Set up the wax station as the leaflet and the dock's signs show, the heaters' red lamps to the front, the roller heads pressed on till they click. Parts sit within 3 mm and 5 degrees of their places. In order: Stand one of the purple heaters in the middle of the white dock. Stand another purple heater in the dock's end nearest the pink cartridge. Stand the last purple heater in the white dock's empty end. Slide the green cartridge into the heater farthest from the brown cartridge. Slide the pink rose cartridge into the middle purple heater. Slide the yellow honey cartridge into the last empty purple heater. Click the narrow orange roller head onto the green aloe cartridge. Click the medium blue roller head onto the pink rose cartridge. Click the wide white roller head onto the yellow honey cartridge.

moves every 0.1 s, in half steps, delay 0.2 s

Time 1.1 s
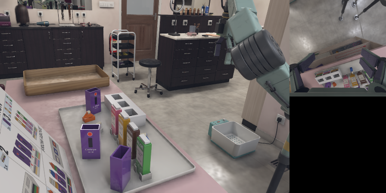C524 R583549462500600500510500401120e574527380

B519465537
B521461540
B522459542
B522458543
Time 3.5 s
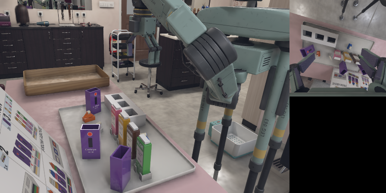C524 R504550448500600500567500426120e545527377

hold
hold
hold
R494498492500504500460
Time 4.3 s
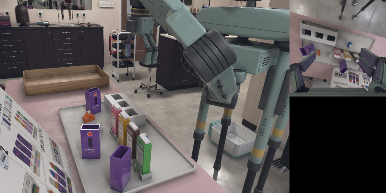C524 R502549444500600500564500423114e544528376

R428564404500536500460e517542467
R425586402499538501500e530532467
R427594401499538501500e524534471
R431594407499536501500e520526478
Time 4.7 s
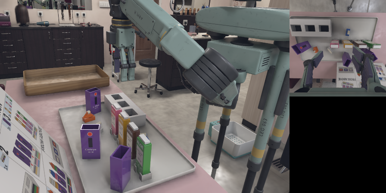C524 R485562423501600501539500408074e546538369

R435588414499534501500e508532483
R446574426499528501500e499534486
R459554447500522503500
R472536466500514503500
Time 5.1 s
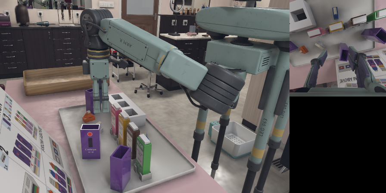C524 R472580405501600501516500401062e547546365

R483524480499508501500
R491512489499504501500
R496504496499502501500
hold
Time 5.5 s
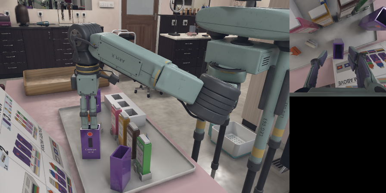C524 R468585400501600501509500400062e546549364

hold
R499508499
R494520497
R496540499
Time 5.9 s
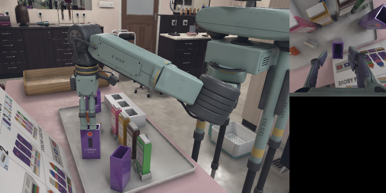C524 R467585400500600500508500400062e546549364

R500552500500500500481
R501544499
R500526500
R499512501
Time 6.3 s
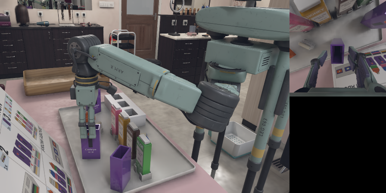C524 R467595399500600500508500400059e547554362

hold
R500500500
hold
hold
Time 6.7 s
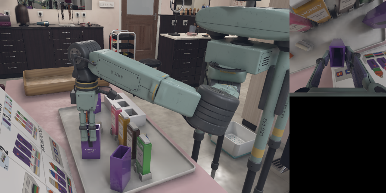C524 R467596400500600500508500400043e547555362

hold
R500500500500500500488
hold
hold
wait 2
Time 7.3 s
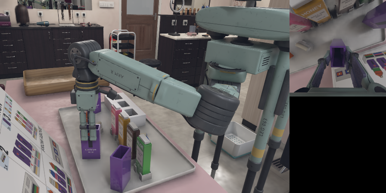C524 R467596400500600500508500400036e547555362

R500500500500500500493
R500496500500500500504
R500486500
R500464503
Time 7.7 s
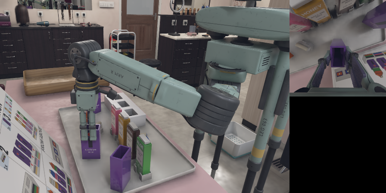C524 R467596399500600500508500400036e547555362

R499436507500496500500
R493426526500484500500
R487434556500464500500
R484456583500446500500
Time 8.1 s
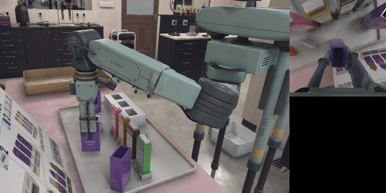C524 R467587401500600500511500401036e546551363

R486478601500434500500
R491494608500428500500
R498500606500426500500
R508500604501426501500e469476537
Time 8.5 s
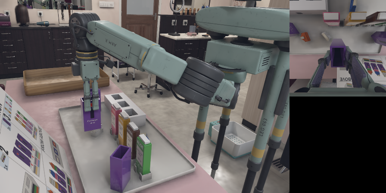C524 R464579422500600500555500417036e536540373

R516500601501426501500e470486533
R526500599501426501500e467496530
R534498599500424500500e465500530
R543498596501424499500e463506529
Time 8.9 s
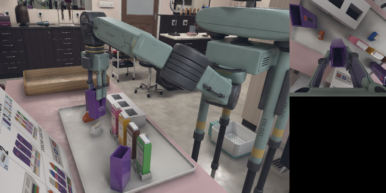C524 R466580441500600500587500451036e531536379

R550500594501424499500e465508530
R555500588503428500500e473500530
R559498584501430501500e476496529
R556498570500440500500e479496526
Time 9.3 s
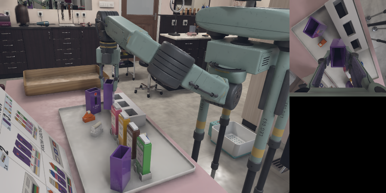C524 R475580461500600500600500504036e524537386

R545500549501456499500e481502521
R528504528501472499500e485510511
R516506515501486499500e485518505
R507508507500494500500e490516502
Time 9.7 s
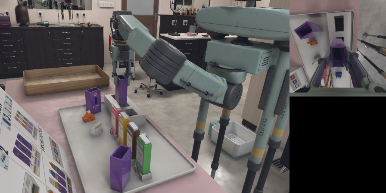C524 R486580474500600500591500541036e519536392

R501506501
R500504500
hold
hold
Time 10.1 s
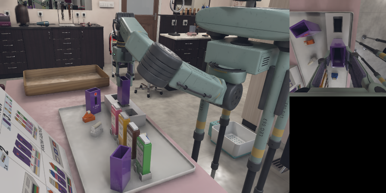C524 R487581476500600500589500545036e517539392

hold
R501502499
R503506497
R501512499
R499518499
R500522500
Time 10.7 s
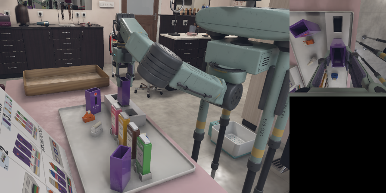C524 R488582475500600500589500545036e517539392

R501524499
R500526500
R500524500
R500516500
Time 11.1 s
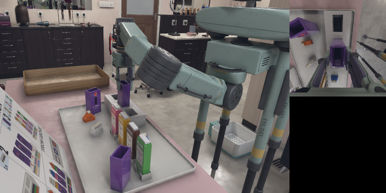C524 R488588475500600500589500545036e517542391

R500510500
hold
hold
hold
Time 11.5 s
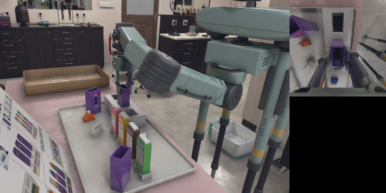C524 R487591475500600500589500545036e516543391

R500500500500500500514
hold
hold
hold
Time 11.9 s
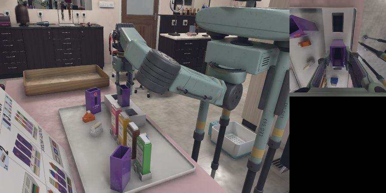C524 R487591475500600500589500545037e516543391

hold
hold
R500496500
R500486500
R500466500
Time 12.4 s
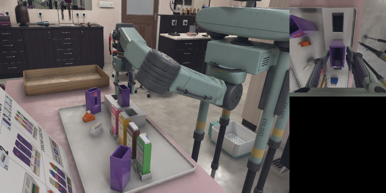C524 R487591475500600500589500545050e516543391

R500440500
R501430496500496500512
R501440487500492500500
R501462463500478500500
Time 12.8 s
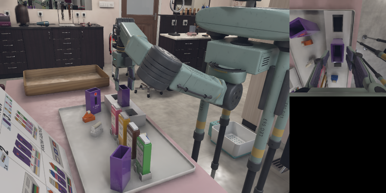C524 R487582475500600500589500545050e518538392

R504482430500458500500
R507496406500440500500
R508500391500430500500
R507502385499428499500
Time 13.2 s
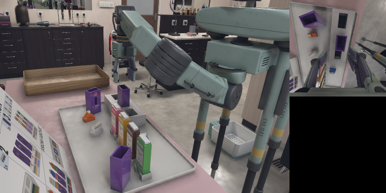C524 R488575468499600500581500559062e524535387

R508502388500428497500e585500442
R508500388500428500500e585502451
R507500385500428500500
R509500384499426499500
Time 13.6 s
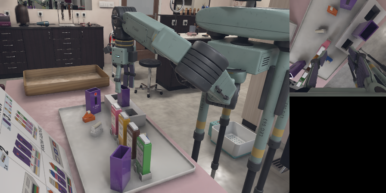C524 R490575441500600501534499594062e547534370

R507500385499426499500
R506498386499428499500
R506500386499430499500e563508482
R508500388497430500500e550524478
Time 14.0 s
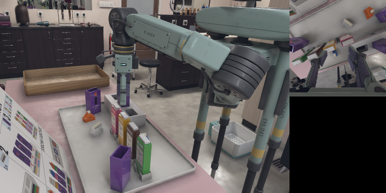C524 R491575419500600501486499599062e561534365

R507502385499426501500e550518484
R508502388500428500500
R506506395499434499500
R504520406499442499500
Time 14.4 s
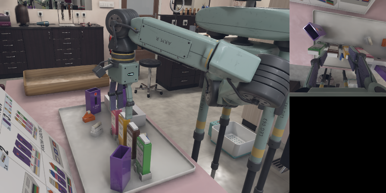C524 R493575395500600501437499578062e574537361

R504540425497452500500
R503546449497468500500
R501538469499480501500
R501524482500488500500
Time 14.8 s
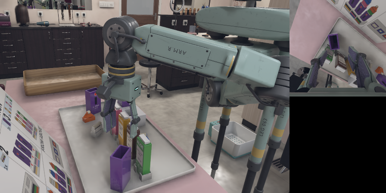C524 R494581373500600500409500541062e582538360

R501512490500494500500
R500506497
hold
hold
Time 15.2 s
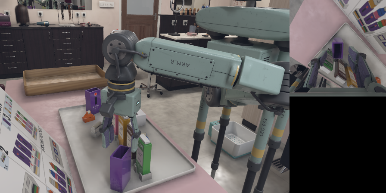C524 R494585370500600500406500534062e583539360

hold
R500508500
R500518500
R501538499
R500550500500500500481
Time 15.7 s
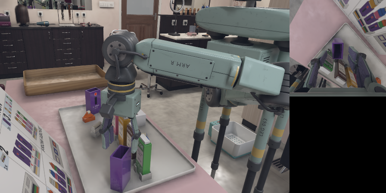C524 R494586370500600500406500534062e583539360

R500544500
R500528500
R500512500
hold
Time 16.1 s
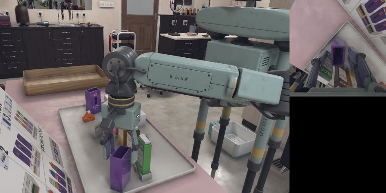C524 R494595370500600500406500534054e583543358

hold
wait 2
R500500500500500500488
hold
hold
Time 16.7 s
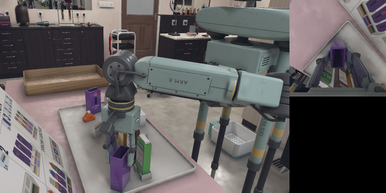C524 R494596370500600500406500534043e583543358

hold
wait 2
R501496501500500500493
R501486501
R497462506500504500500
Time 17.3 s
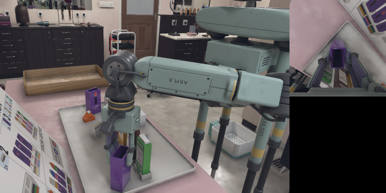C524 R494596370500600500406500534036e584543358

R492434512500510500500
R482412532499526501504
R470402559500546500500
R463398585500562500500e431472519
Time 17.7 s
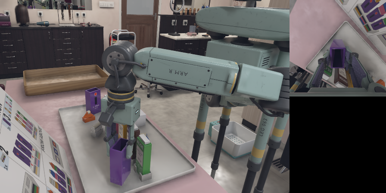C524 R494589371500600500407500537036e582540359

R463402594500570500500
R468416595500572500500
R475436599500576500500
R482464600500576500500
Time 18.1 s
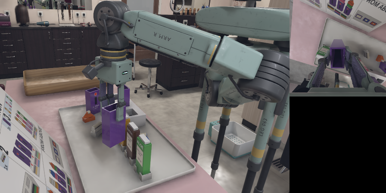C524 R487568387500600500430500571036e570534363

R489486595500572500500
R496496596500574500500
R502500596500574500500
R509500594501574499500
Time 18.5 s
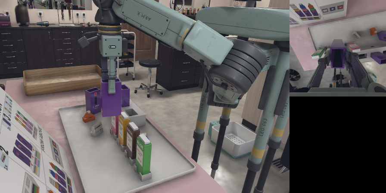C524 R482559410500600499485501599036e554532369

R516500596501574499500
R523500597501574501500
R530500598501574501500
R536510595501572499500e443522524
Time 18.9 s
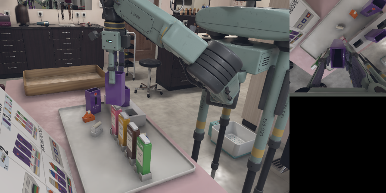C524 R485559430500600499539501592036e543534373

R539530587501568499500
R537554575501560499500
R531574555500544500500
R520576534501526499500
